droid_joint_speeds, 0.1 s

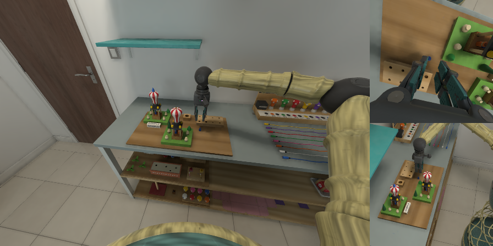R joints 109 35 79 101 105 87 -109, 740 -81 128, -1 0 -100, 13 99 0, 27. Torso joints 515. Camera 136 0 555, 78 1 -62, 1 -100 0

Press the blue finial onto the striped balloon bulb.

[-0.14, 0.02, -0.11, 0.03, -0.15, -0.17, -0.01, 0.76, 0.001]
